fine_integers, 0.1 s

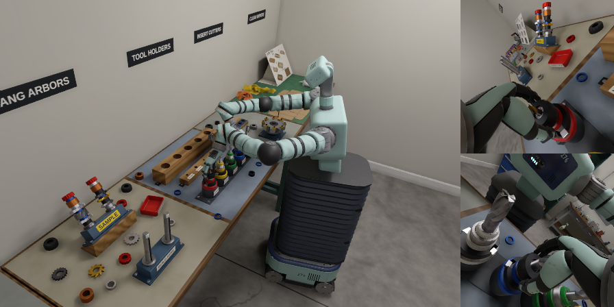R 473 80 130, 0 0 -100, -94 35 0, 53, tips 13 7 105, 20 72 105, 6 73 106. L 551 370 129, 0 0 -100, -30 -95 0, 54, tips 13 -6 104, 20 -72 105, 6 -72 106. Base. Camera 254 1501 1002, 15 -82 -55, -97 -22 6
47331,7983,12954,-17907,25777,38,5328,1310,661,10470,1970,7245,10517,568,7253,10550,55118,36964,12851,31045,-4810,48,5370,1277,-600,10447,1967,-7231,10541,556,-7229,10560,0,0,0

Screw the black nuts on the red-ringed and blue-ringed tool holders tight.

47324,7965,12926,-17578,26020,32,4426,1309,1054,10470,1970,6753,10517,569,6761,10550,55103,37015,12851,30966,-5215,36,4372,1277,-1093,10446,1967,-6736,10541,556,-6736,10560,-6,-7,-3
